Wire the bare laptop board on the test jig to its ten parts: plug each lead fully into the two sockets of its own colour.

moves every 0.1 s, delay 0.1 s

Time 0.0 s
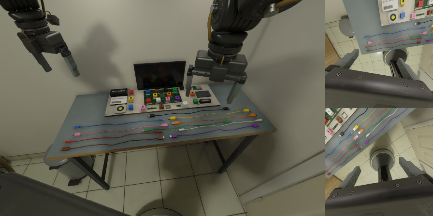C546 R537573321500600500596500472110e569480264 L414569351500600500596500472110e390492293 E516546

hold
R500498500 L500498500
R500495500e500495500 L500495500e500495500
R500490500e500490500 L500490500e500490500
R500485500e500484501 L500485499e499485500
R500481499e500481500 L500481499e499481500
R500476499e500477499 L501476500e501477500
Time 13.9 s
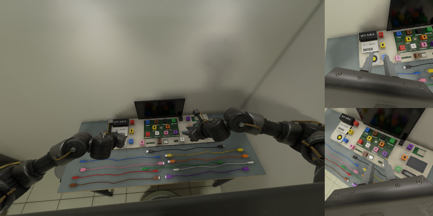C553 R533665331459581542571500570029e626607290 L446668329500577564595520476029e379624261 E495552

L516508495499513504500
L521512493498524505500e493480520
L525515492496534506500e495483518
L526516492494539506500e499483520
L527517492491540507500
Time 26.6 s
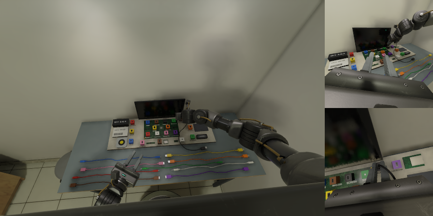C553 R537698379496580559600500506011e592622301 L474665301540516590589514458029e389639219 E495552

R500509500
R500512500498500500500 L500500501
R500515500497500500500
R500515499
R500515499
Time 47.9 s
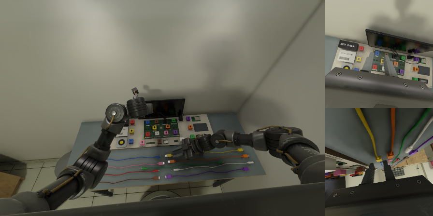C553 R517706313421561494508500400026e611618293 L476654358496582558600501505029e435638276 E495552

R487511499
R491507500
R495505500
hold
hold
hold
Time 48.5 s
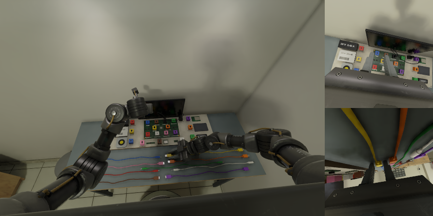C553 R513710313421562495507500400026e605622293 L476654358496581558600501505029e435638276 E495552

R498502500500500500474
hold
hold
hold
R499501499
R499496499
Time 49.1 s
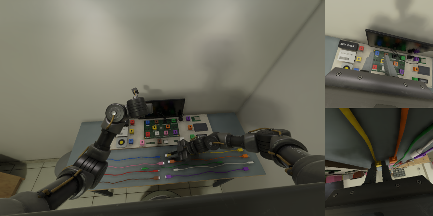C553 R512710313421561495507500400016e605622293 L476654358496581558600501505029e435638276 E495552

R499489499
R500480501
R500476500
R500482500
hold
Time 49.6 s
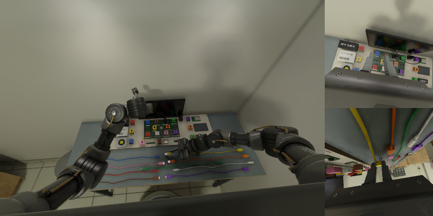C553 R512703313421562495507500400016e609619294 L476654358496581558600501505029e435638276 E495552

hold
hold
hold
R496487501498502500500e503493505 L491501496503499501500
R490473503496506499500 L482501492506499501500
R479463507490515497500 L474502489508500501500
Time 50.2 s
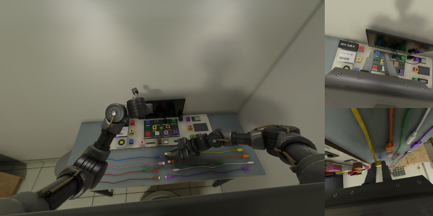C553 R512701313421561495506499400016e610617294 L475654358496581559600501506029e433638275 E495552

R467462509483523496500 L473502489509500501500
R457463513478529497500 L474502489509501501500
R454469514475531497500 L477503490508502500500
R454475514473532498500 L480503491506503500500
R454477514472530499500 L481502492505503499500e449458518
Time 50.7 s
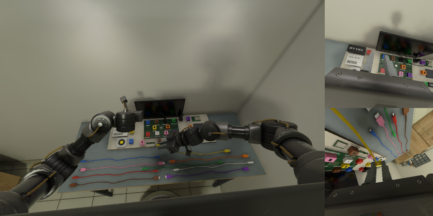C553 R498684318424565505472475407016e605616299 L464655353495572569600502506029e405631276 E495552

R453478514470528499500 L483502493504504499500
R452477515468527500500 L482502493502504499500
R452475516465525500500 L479504491500506498500
R457472518463523499500 L474504488498508497500e458460494
R478470524461522497500 L464503485495508497500e457464484
